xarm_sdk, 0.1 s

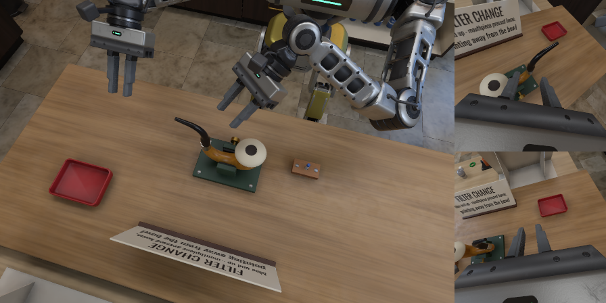R 483 -379 219, 72 0 -70, 0 -100 0, 22. L 455 -149 179, 54 -49 -68, -67 -74 0, 42. Camera 763 -70 679, -40 -11 -91, -27 96 1
right.set_servo_cartesian([482.9, -379.4, 219.3, 179.7, -46.0, 0.1])
right.set_gripper_position(171)
left.set_servo_cartesian([455.0, -148.8, 179.0, 180.0, -47.1, -42.4])
left.set_gripper_position(324)

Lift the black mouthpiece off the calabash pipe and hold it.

right.set_servo_cartesian([482.9, -379.5, 219.3, 179.7, -46.0, 0.1])
left.set_servo_cartesian([466.7, -161.1, 163.3, 180.0, -47.1, -42.4])
